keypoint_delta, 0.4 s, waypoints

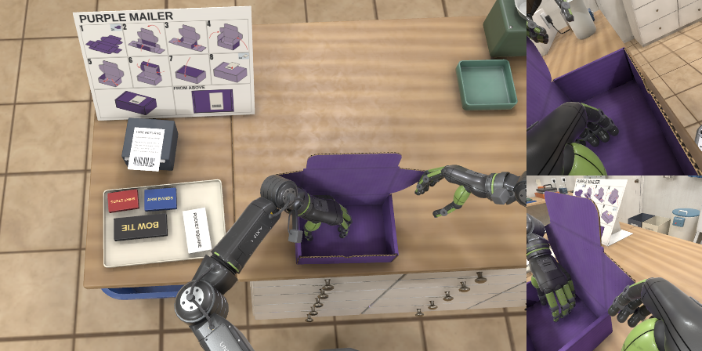R 382 1235 428, -55 77 -32, -52 -2 85, 46, tips 15 16 124, 21 77 125, 4 77 125, -12 78 121, -27 80 109. L 159 1367 387, 8 97 -23, -99 4 -15, 62, tips 16 -8 124, 21 -85 126, 4 -85 125, -13 -86 122, -28 -88 109. Base. Camera 2286, 0 93 37, 100 0 0

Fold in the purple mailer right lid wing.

R531513508446472513471471534t500500500i500500500m500500500r500499500l500500500 L500509499499499499499499498t495498501i500500500m500498501r500500500 B500500500
